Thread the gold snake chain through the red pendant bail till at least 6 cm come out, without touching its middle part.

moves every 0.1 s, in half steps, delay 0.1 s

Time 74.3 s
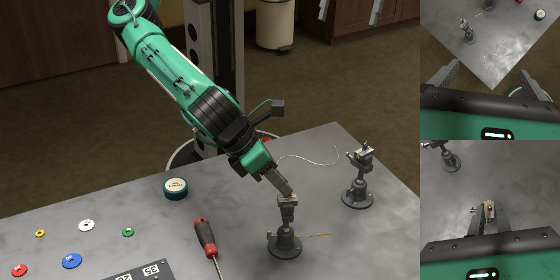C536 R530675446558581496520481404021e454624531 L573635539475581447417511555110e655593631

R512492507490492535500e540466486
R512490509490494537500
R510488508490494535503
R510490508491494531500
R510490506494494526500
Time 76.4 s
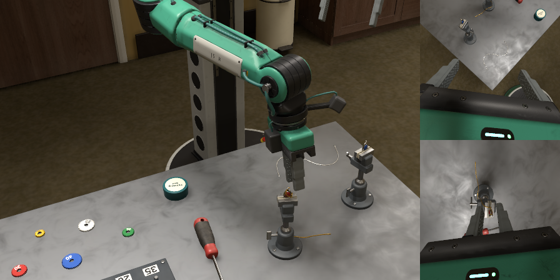C536 R534674447511598485524483404024e468614527 L574635539475581447417511555110e655593631

R498504500499522504500
R498502500499516504500
R499500502499508502500
hold
R499496504500500500497
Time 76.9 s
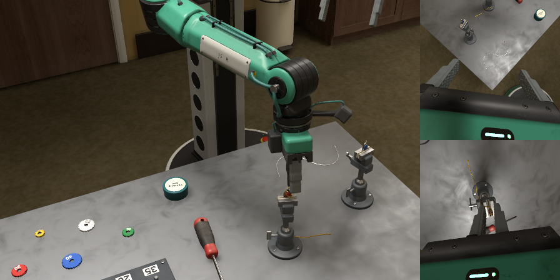C536 R533676446505598483508483402015e471614528 L574635539475581447417511555110e655593631

R499496504500500500497
hold
hold
hold
R499500502
hold
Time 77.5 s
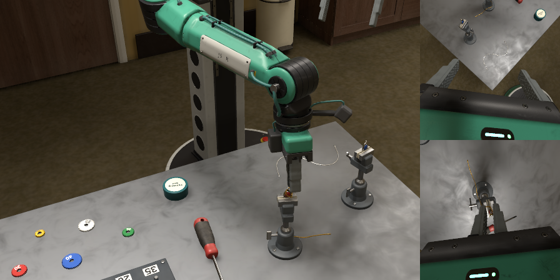C536 R533676446505598483507483402012e471614528 L574635539475581447417511555110e655593631

R499500504
hold
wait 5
R499496502
hold
hold
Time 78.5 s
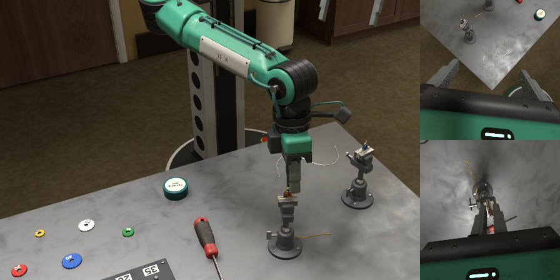C536 R533676446505598483507483402012e471614528 L574635539475581447417511555110e655593631

R501496504
hold
R501496506
R501496506
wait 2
R501496504500500500488
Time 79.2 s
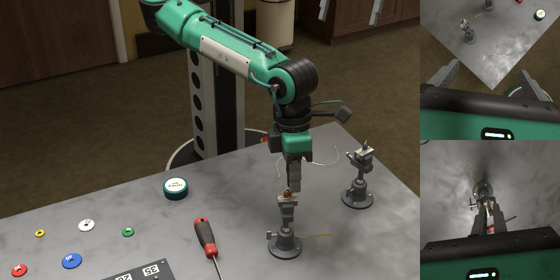C536 R533676446505598483507483402012e471614528 L573635539475581447417511555110e655593631

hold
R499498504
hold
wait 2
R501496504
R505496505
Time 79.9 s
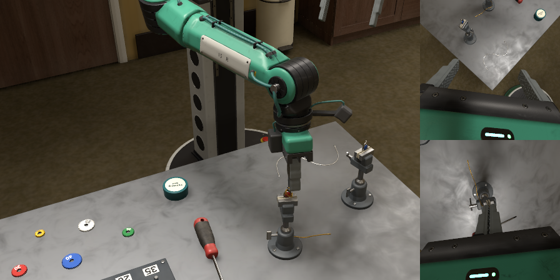C536 R533676446505598483507483402001e471614528 L574635539475581447417511555110e655593631

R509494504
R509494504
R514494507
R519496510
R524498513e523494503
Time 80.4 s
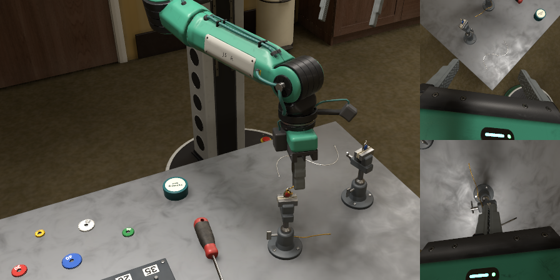C536 R536676447505598483507483402001e473614528 L573635539475581447417511555110e655593631

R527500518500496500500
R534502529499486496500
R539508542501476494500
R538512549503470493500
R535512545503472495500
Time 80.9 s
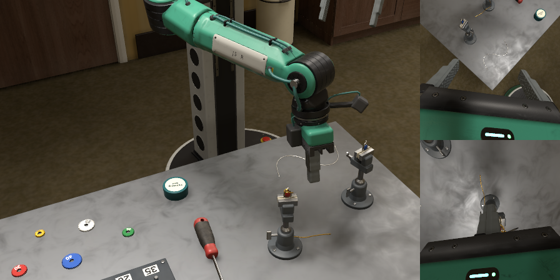C536 R544677454509598484519482403000e473615528 L574635539475581447417511555110e655593631

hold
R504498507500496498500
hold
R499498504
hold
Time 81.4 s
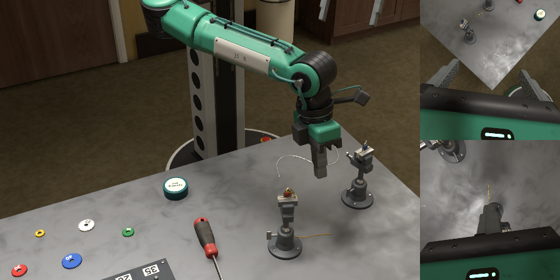C536 R548679458513598486528482406000e471617528 L574635539475581447417511555110e655593631

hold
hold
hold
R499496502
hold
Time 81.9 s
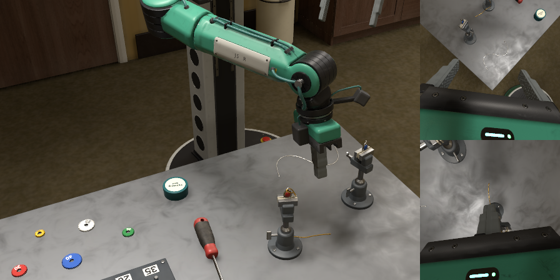C536 R548679458513598486528483406000e471617528 L574635539475581447417511555110e655593631

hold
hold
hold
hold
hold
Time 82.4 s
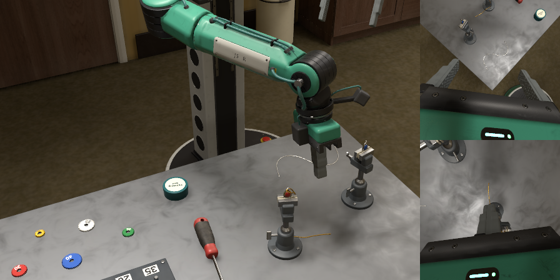C536 R548679458513598486528483406000e471617528 L574635539475581447417511555110e655593631

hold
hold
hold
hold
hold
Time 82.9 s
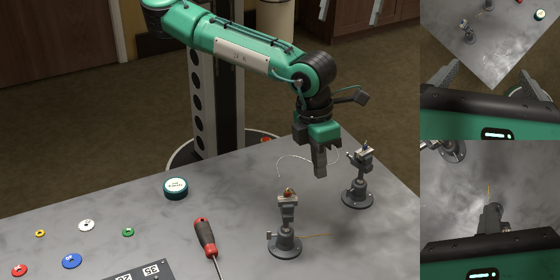C536 R548679458513598486528483406000e471617528 L574635539475581447417511555110e655593631

R499498502500502500510
R495498495499510502506
R490498486499518504500
R489498480499526506506
R486498477500532508508
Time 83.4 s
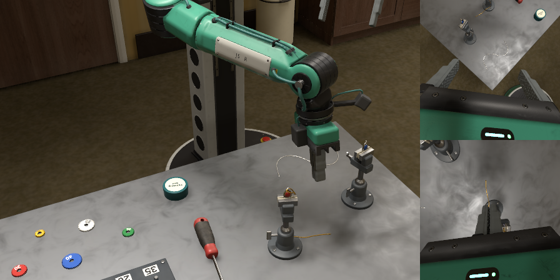C536 R546679455509598485519483403002e473617528 L573635539475581447417511555110e655593631

R486498477498532509500
R484498475498532509500
R483498479498532509500
R482498484497532507500
R481498490497526507500
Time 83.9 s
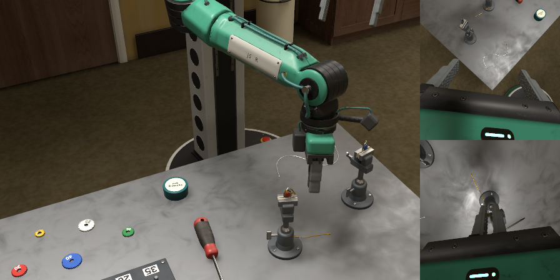C536 R543680448497599483491483402010e484615529 L574635539475581447417511555110e655593631

R480498494499518504503
R484500500499514504500
R480500503501514504500
R482500504501512504500
R482500504500510502500
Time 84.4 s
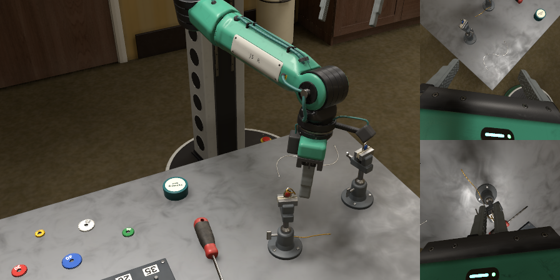C536 R538680446490598485476483405013e488614530 L574635539475581447417511555110e655593631

R489500507500506502500
hold
hold
hold
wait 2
R497496507
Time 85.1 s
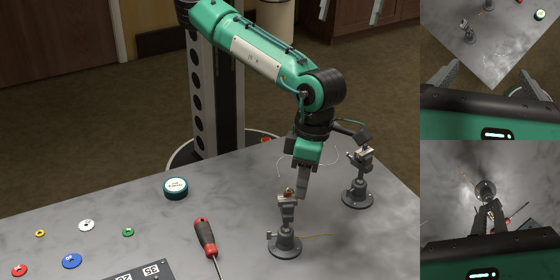C536 R536681446488598486472483405013e488614530 L574635539475581447417511555110e655593631

hold
hold
hold
R497500505
R495502505
hold
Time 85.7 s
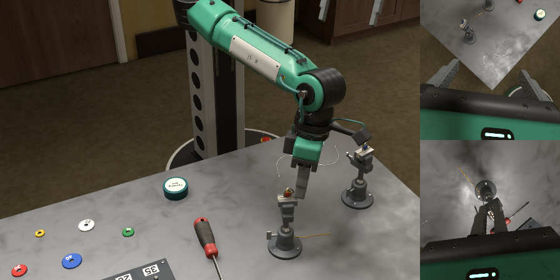C536 R536681447488598486472483405013e488614530 L574635539475581447417511555110e655593631

R495498505
hold
hold
R499498506498500500487
hold
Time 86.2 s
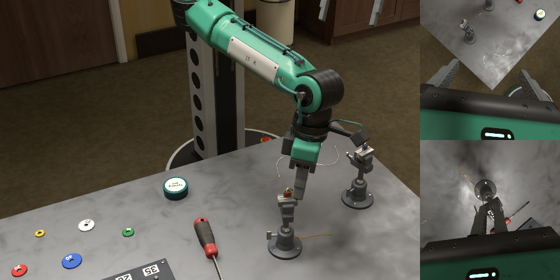C536 R535681447488598486472483405013e487615530 L574635539475581447417511555110e655593631

hold
hold
hold
hold
R507496504
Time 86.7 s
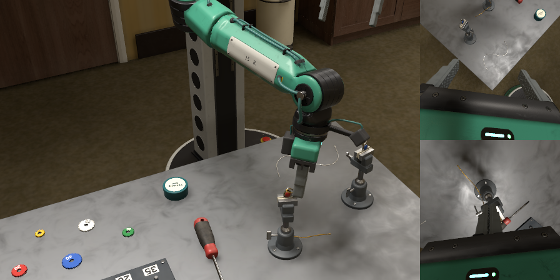C536 R535681447488598485472482406001e486615530 L574635539475581447417511555110e655593631

R516494507
R519494510500498498500
R518494514499492496500
R519496520501482494500
R520498526501474494500e479502497
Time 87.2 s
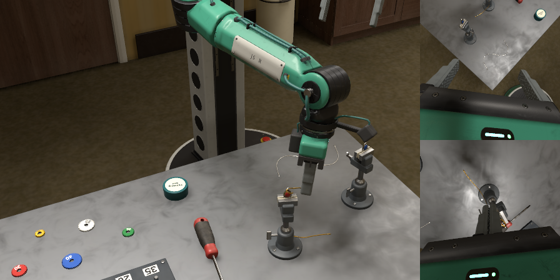C536 R540681449490598484476482405001e487615530 L574635539475581447417511555110e655593631

R521502530500470492500
R524502531502468491500
R524502531502466491500
R523502529502468489500
R519504526500468490500
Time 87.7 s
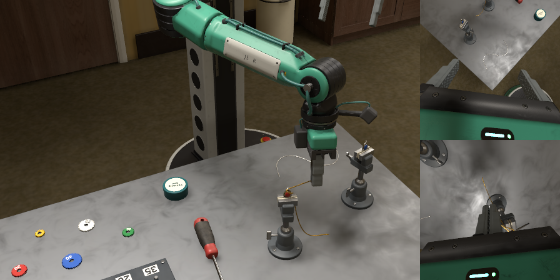C536 R546682456502599484504484401001e478617529 L574635539475581447417511555110e655593631

R517506527500468492500
R514510525502468491500
R512514524502470491500
R504530524500476498500
R496544526499482502500e497516505
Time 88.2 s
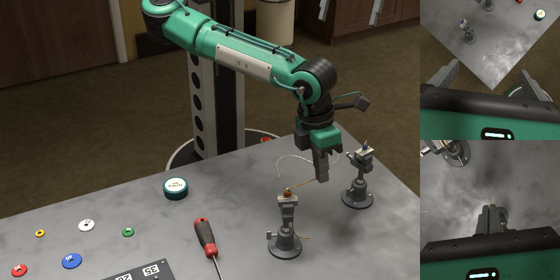C536 R550685461514598486530483406001e471621529 L574635539475581447417511555110e655593631

R490540519499488504500
R490528511499494502500
R494514508
hold
hold
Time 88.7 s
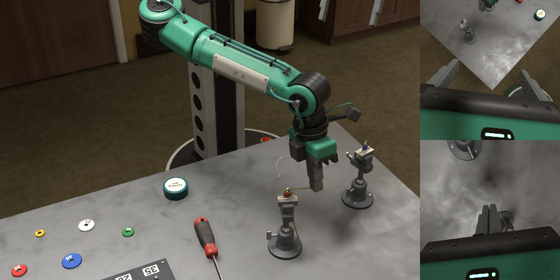C536 R548693464513598486537482409001e469624530 L574635539475581447417511555110e655593631

R500498502
hold
hold
R501496504500498500529
hold
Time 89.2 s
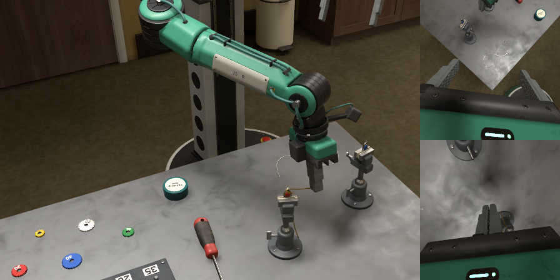C536 R548694464513598486537482409001e469624530 L574635539475581447417511555110e655593631

R499496502500500500500
hold
R499494502500500500505
R501480504
R501462504500500500513
